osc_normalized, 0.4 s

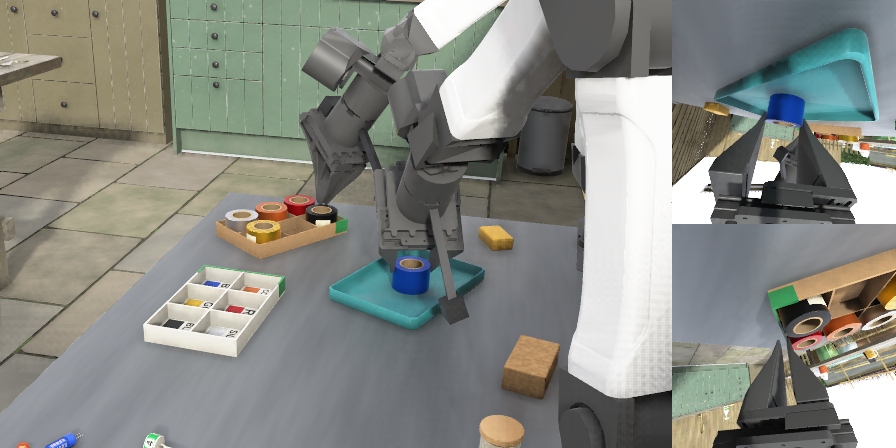R 451 -252 36, 55 -22 -81, 53 84 13, 8. L 285 -71 35, 25 -68 -69, 93 36 -1, 44. Camera 142 748 414, 26 -89 -37, -96 -29 3

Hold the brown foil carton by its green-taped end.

[0.006, 0.003, -0.045, 0.001, -0.012, 0.009, 0.77, -0.021, 0.028, 0.080, 0.027, 0.023, -0.003, -0.07]
